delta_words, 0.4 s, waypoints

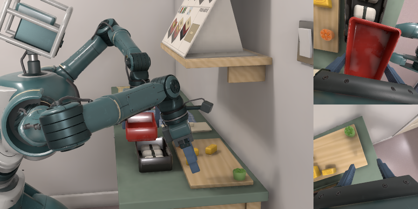R 85 405 993, 34 94 0, -1 0 -100, 64. L -63 397 1313, -1 100 0, -100 -1 -7, 100. Base. Camera 1281, -1 24 97, 100 2 0

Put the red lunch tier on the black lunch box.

R right 0 L right 8 near 68 ccw 1 close 4 B500500500
